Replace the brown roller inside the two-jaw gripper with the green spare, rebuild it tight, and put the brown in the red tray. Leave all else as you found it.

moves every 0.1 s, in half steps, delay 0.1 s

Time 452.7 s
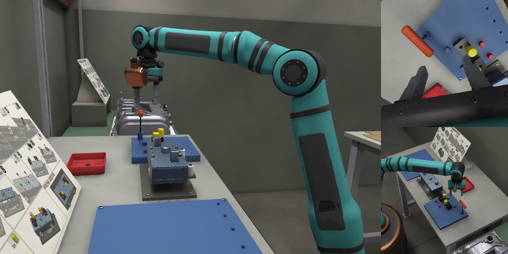C513 R463543525500600500588500453062

R550520422500584500500
R550528422500582500500
R550532422500582500500
R549544422500582500500
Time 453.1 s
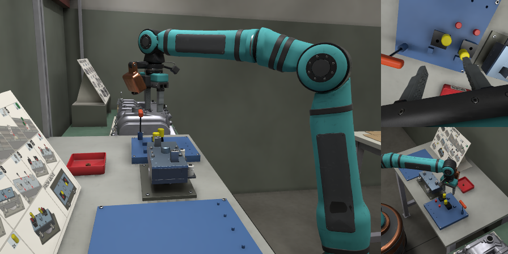C513 R471548513500600501559500419062

R547552428500578500500
R536558442499560502500
R526554463499540502500
R512538481
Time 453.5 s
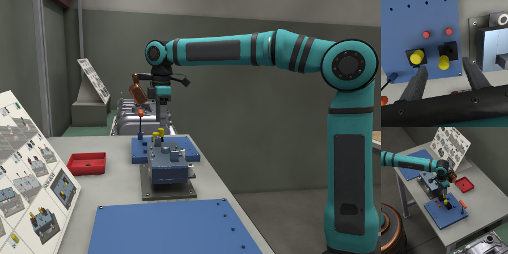C513 R478559503500600500521500402062

hold
hold
R502496498500500500500
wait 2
R502518498
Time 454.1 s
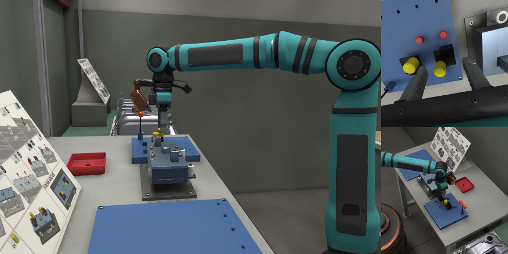C513 R478561502500600500520500402062

R502542500
R502568500
R500576498
R500564498500500500500
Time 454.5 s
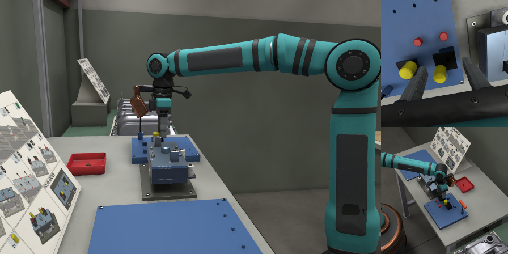C513 R478569503500600500520500402062

R502544498
R502522498
hold
hold
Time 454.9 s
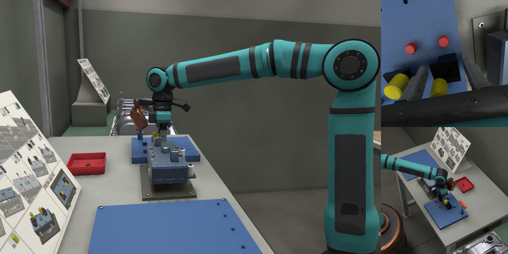C513 R478577502500600500520500402062

hold
R502498498500500500460
R502498498500500500460
R502498498500500500460
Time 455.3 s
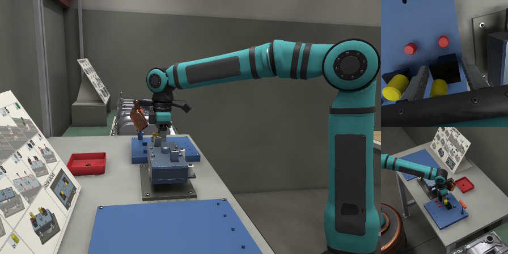C513 R478577502500600500520500402045

R502496498500500500490
R502496498500500500490
R502496498500500500490
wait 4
R502474492
R505448485
R508414469
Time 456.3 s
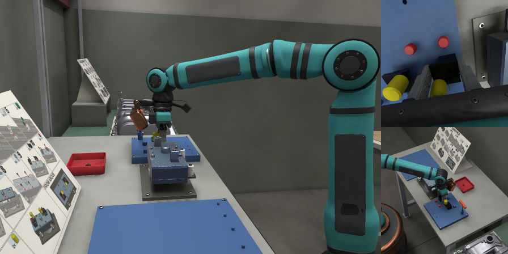C513 R478575502500600500520500402045

R513398454
R516394440
R518402430
R521426418
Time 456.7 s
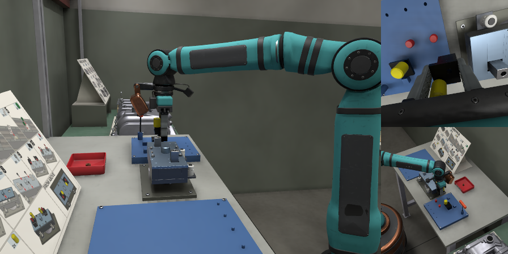C513 R480558494500600500520500402045

R525450405
R529470389
R532484380
R534492374
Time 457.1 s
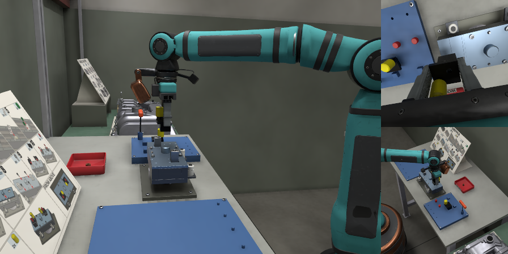C513 R485550474500600500520500402045

R534496374
R534498374
R531500380
R526504401
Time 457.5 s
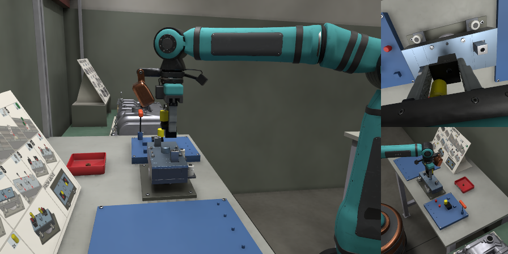C513 R490550455500600501520501402045

R519508426
R512508460
R506502483
hold
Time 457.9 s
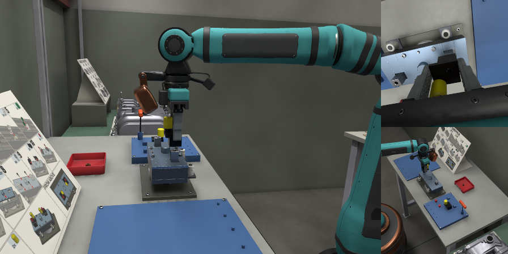C513 R493551443500600500520500402045

hold
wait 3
R502498500
R502500502
hold
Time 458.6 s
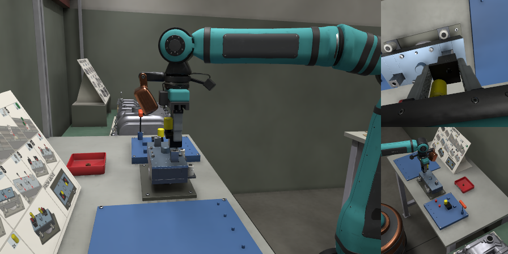C513 R493551443500600500520500402045

R502498500
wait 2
R502500500
R502504500
R502506500
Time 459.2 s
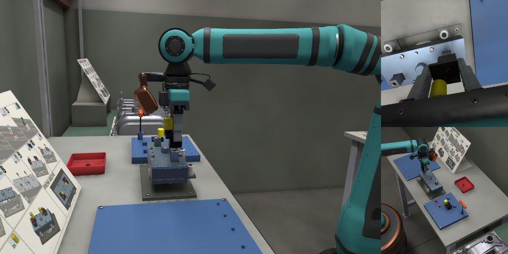C513 R493552443500600500520500402045

R502508498
R502508498
R502510498
R502510500
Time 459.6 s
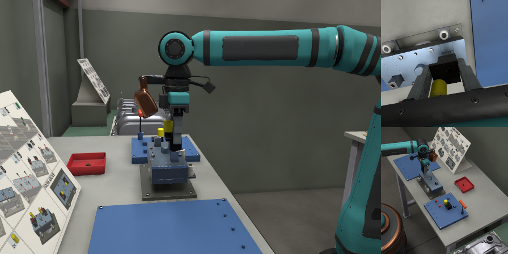C513 R493553443500600500520500402045

R502510500
R502510500
R502510500
R504512501
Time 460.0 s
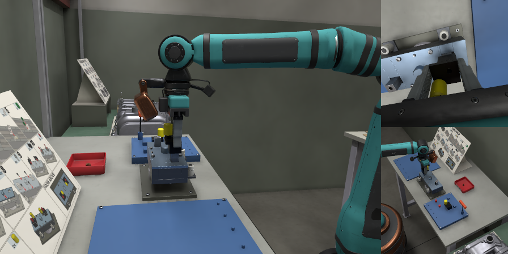C513 R493556443500600500520500402045

R504512501
R502510500
R502510498
R502510500
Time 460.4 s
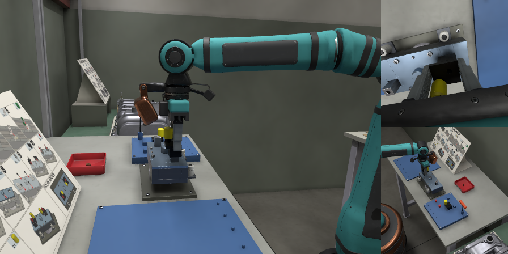C513 R493558443500600500520500402045

R502512500
R502508500
hold
hold
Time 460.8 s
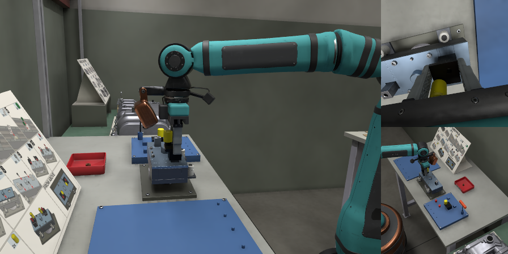C513 R493560443500600500520500402045

hold
R504500499500500500517
hold
hold
hold
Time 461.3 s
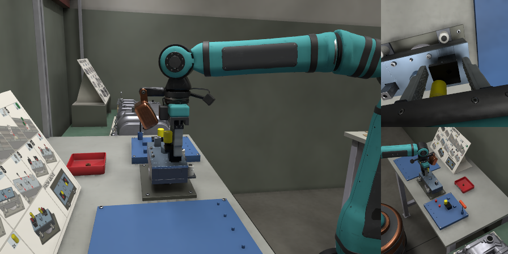C513 R493560443500600500520500402062

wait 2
R502470500
R502442500
R500410502
R498400508
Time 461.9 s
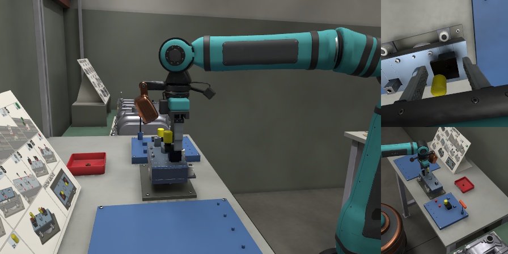C513 R493553443500600500520500402062

R492412529
R487436554
R476468587
R469492614
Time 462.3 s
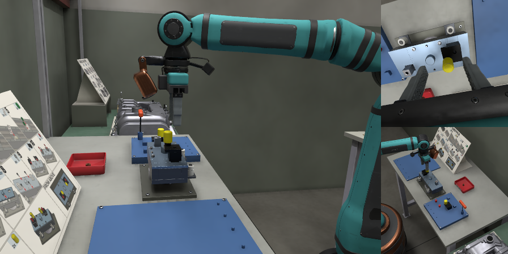C513 R490540451500600500520500402062

R464510627
R463520631
R464526629
R464532629
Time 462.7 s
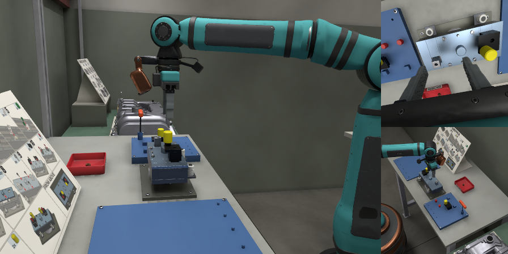C513 R483544476500600499520499402062

R466534630
R464536629
R464534629
R464536627
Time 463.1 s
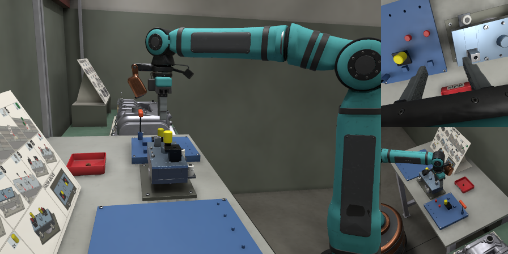C513 R477549496500600499520499402062

R464538625
R466542620
R475546595
R483544564
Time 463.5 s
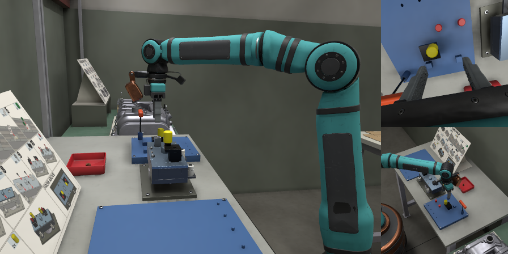C513 R470558519500600499520499402062

R494530531
hold
hold
hold
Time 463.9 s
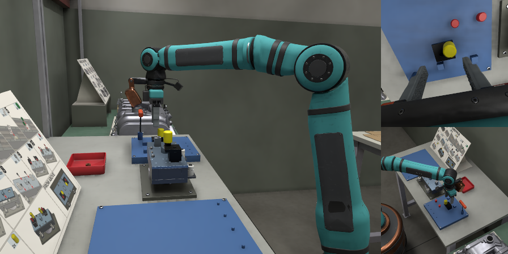C513 R470561522500600500520500402062

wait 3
R501496496
hold
R501496496
hold
hold
R502518498
R502542498
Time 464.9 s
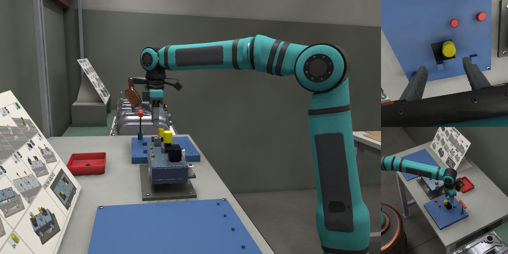C513 R470561522500600500520500402062

R502568498
R501576496
R501564496
R502544498
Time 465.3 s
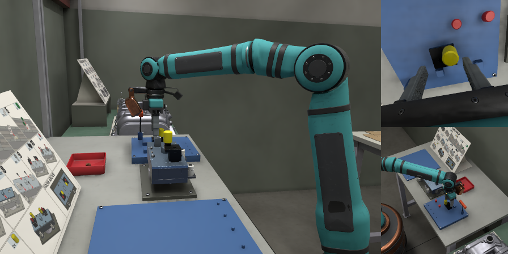C513 R469574522500600500520500402062

R502520498
R502506498
hold
R502498498500500500460
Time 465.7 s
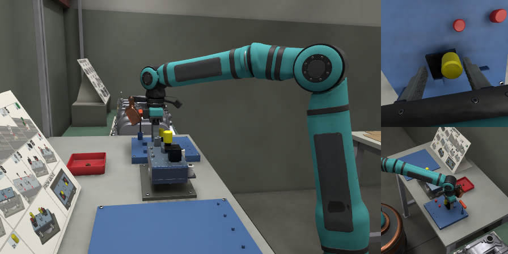C513 R469577522500600500520500402062

R502498498500500500460
R502498498500500500460
R500498498500500500490
R500498498500500500490
R500498498500500500490
hold
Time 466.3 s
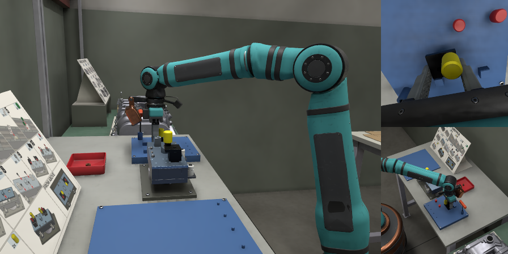C513 R469577522500600500520500402045

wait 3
R504476482
R507454465
R512430431
R517422406
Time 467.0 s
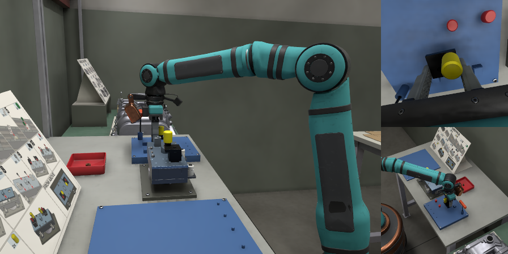C513 R470571517500600500520500402045

R517422385
R518426379
R518432379
R519434377
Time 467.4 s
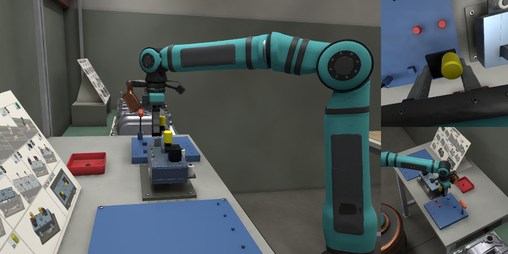C513 R473558496500600500520500402045

R518442379
R518452383
R516474403
R512494429
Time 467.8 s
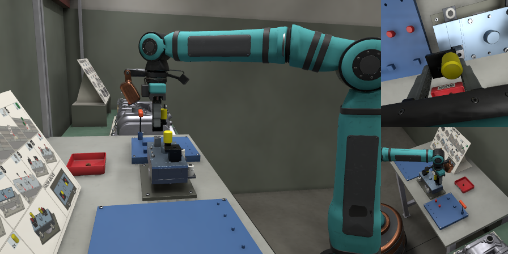C513 R476550476500600500520500402045

R508506461
R504504482
hold
hold
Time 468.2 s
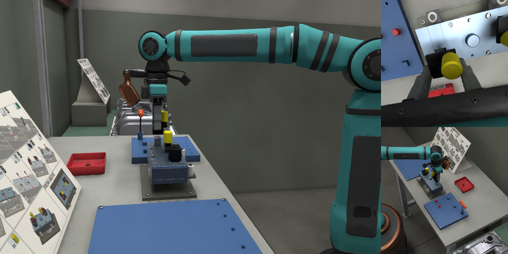C513 R477551471500600500520500402045

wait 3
R502498500
hold
hold
R502500500
R502504500
R502506500
R502508498
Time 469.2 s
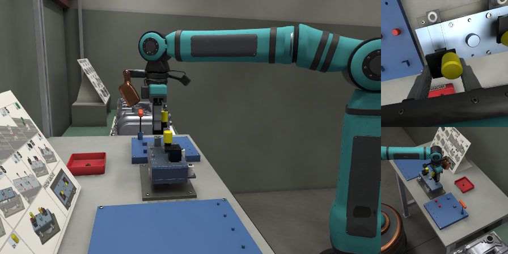C513 R477552472500600500520500402045

R504508499
R504510499
R502510498
R502510498
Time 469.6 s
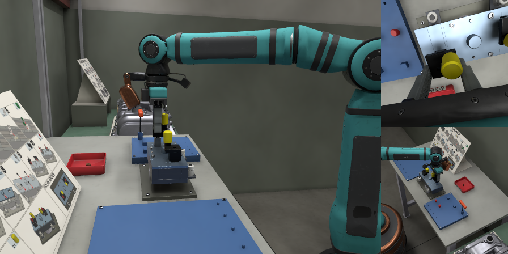C513 R477554472500600500520500402045

R500510498
R502510500
R502510500
R502512500
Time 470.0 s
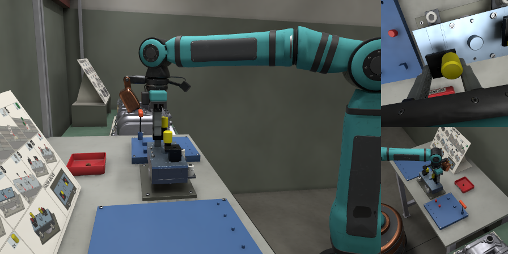C513 R477556472500600500520500402045

R502512498
R502512498
R502510498
R502510498
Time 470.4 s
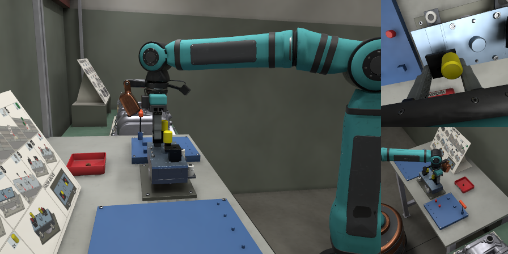C513 R477559472500600500520500402045

hold
R502502498
hold
hold
R502500500500500500517
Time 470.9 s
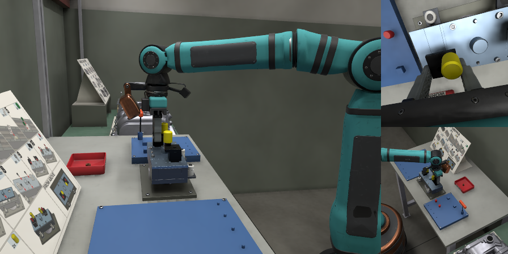C513 R477560472500600500520500402045

hold
hold
hold
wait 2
R502470498
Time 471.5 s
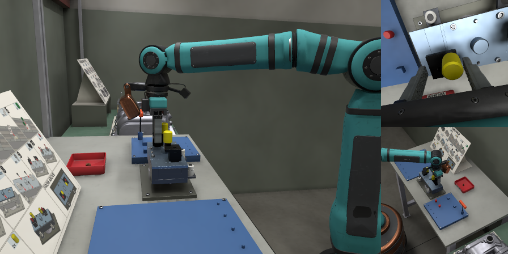C513 R477560472500600500520500402062

R502442498
R502408500502502502500
R505398505500504500500
R508410520500514500500
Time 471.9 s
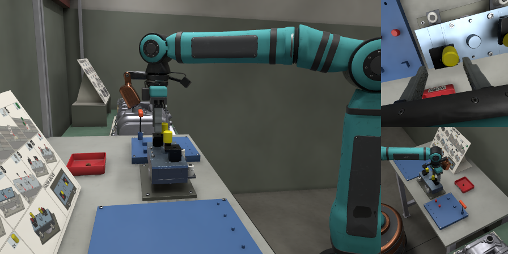C513 R477548472500600500519500402062

R516438536500524500468
R521470552500534500500
R526490564500540500500
R527512568500544500500
